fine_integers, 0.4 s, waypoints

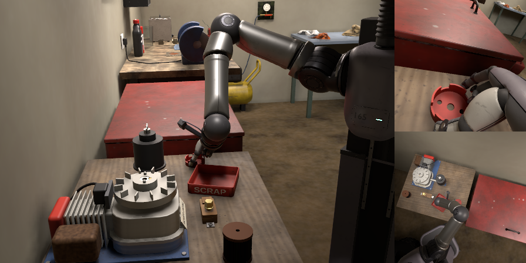R 288 -428 16, 17 -49 -86, -95 -32 -1, 37, tips 13 4 105, 13 71 105, 5 37 57, -8 34 51. Base. Camera 1072 286 502, -70 -63 -35, -66 75 -3
28796,-42838,1617,22454,-16104,6275,3659,1315,446,10473,1273,7066,10542,526,3665,5728,-835,3388,5123,0,0,0

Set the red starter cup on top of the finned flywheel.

29674,-41861,4688,23089,-15413,6426,2155,1344,1640,10451,1362,5927,10454,526,3665,5428,-835,3389,4923,-4,6,3
